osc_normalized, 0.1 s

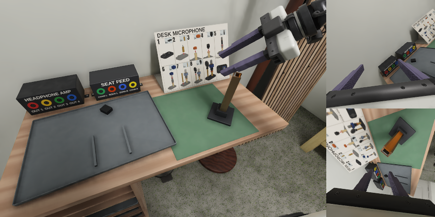R 523 -304 255, 47 52 -71, -88 27 -39, 59. L 430 389 350, 95 -14 -28, -25 -88 -40, 128. Base. Head -13 46. Camera 148 -18 493, 68 -16 -72, -22 -97 0

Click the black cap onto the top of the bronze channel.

[0.021, 0.069, -0.012, -0.055, -0.068, 0.076, 0.09, 0.000, 0.000, 0.000, 0.000, 0.000, 0.000, -1.00, 0.000, 0.000, 0.000, 0.000, 0.000]
